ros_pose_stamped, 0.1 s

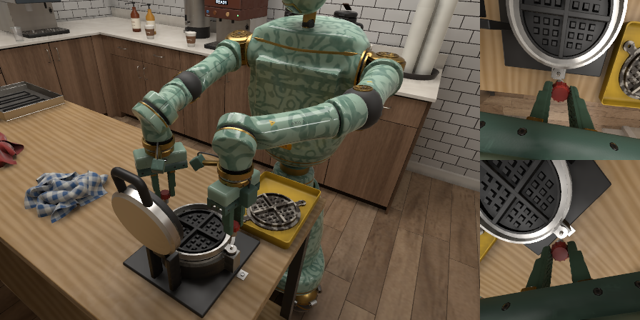R 636 -102 138, -1 -1 -100, 83 -55 0, 23. L 638 100 143, 1 1 -100, -99 11 -1, 23. Base. Camera 1044 348 604, -73 -43 -53, -53 85 4
right_pose: {position: {x: 0.6364, y: -0.1020, z: 0.1378}, orientation: {x: 0.881, y: 0.473, z: -0.006, w: 0.001}}
right_gripper: {position: 0.0234}
left_pose: {position: {x: 0.6385, y: 0.0996, z: 0.1428}, orientation: {x: -0.667, y: 0.745, z: 0.001, w: 0.006}}
left_gripper: {position: 0.0231}
base: {forward: 0.0000, left: 0.0000, turn_left: 0.000}

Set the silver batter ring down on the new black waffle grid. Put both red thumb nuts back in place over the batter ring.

right_pose: {position: {x: 0.6407, y: -0.1016, z: 0.1378}, orientation: {x: 0.880, y: 0.475, z: -0.002, w: 0.003}}
right_gripper: {position: 0.0005}
left_pose: {position: {x: 0.6405, y: 0.0994, z: 0.1430}, orientation: {x: -0.685, y: 0.728, z: -0.002, w: 0.010}}
left_gripper: {position: 0.0000}
